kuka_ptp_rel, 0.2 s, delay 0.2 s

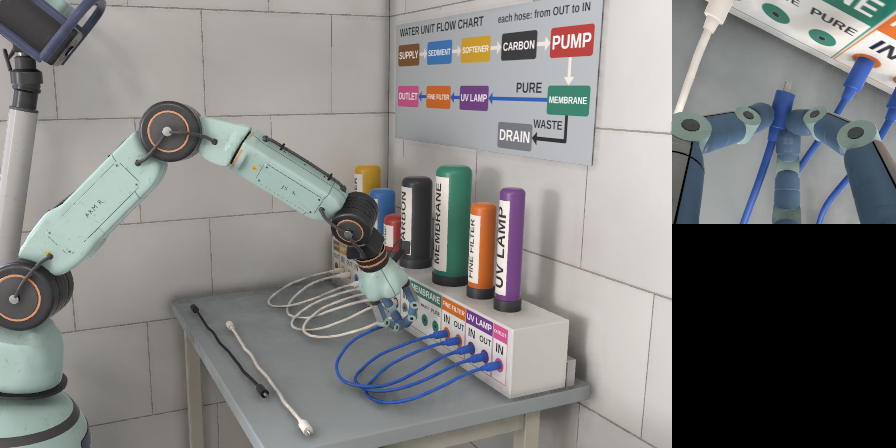R joints 21 27 85 36 39 50, 618 -152 72, 46 15 -87, -2 -98 -18, 5, tips 0 -16 145, 6 6 145, -4 6 142. Torso joints 128. Base. Camera 4 -1270 523, 39 90 -20, 92 -39 0

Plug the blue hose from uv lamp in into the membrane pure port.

PTP_REL {A1 -0.06, A2 0.28, A3 -0.32, A4 0.01, A5 -0.15, A6 0.40}
GRIP(27.4)
SET_thumb({thumb_x -1.0, thumb_y -6.6, thumb_z 6.7})
SET_index({index_x 7.1, index_y 2.9, index_z 12.0})
SET_middle({middle_x -6.7, middle_y 4.1, middle_z 10.9})
